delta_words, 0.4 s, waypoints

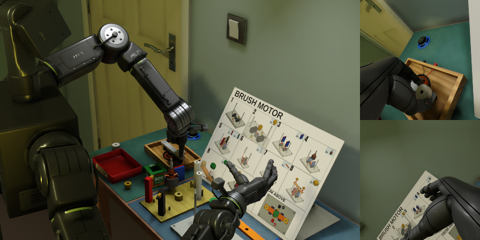R 167 634 1020, -2 -16 99, 100 -1 2, 81, tips 13 -10 103, 18 89 104, 3 90 105, -11 90 102, -24 88 86. L 5 830 1416, 0 100 0, 6 0 -100, 14, tips 11 -20 104, 13 -56 105, 6 -37 53, -8 -36 47, -19 -35 43. Base. Camera 884, 0 45 89, 100 0 0

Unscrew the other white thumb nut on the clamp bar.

R right 0 tipaway 0 L left 1 near 1 cw 46 open 8t501506500i500494500m500500506r500502504l500501504 B500500500
